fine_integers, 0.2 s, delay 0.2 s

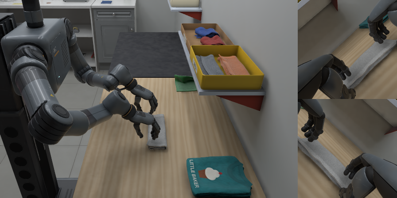R 484 -142 58, 11 0 -99, 99 12 10, 33, tips 16 22 123, 26 71 124, 6 72 124, -15 72 121. L 481 31 62, 9 -1 -100, -98 17 -9, 33, tips 17 -22 124, 26 -71 125, 6 -72 124, -15 -72 121. Base. Camera 477 -1061 782, 1 86 -51, 100 -1 0
48397,-14179,5780,20254,22937,1049,3286,1642,2197,12343,2574,7110,12420,560,7157,12421,-1483,7213,12113,48072,3096,6191,-19760,23523,-997,3277,1666,-2238,12353,2576,-7143,12458,560,-7187,12450,-1483,-7213,12127,0,0,0

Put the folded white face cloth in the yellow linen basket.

48373,-14205,5766,20254,22936,1048,3323,1649,2137,12345,2538,7030,12414,560,7165,12417,-1466,7222,12108,47921,3163,7272,-19918,23701,-880,3266,1680,-2260,12358,2552,-7088,12454,560,-7195,12446,-1466,-7222,12123,0,1,1
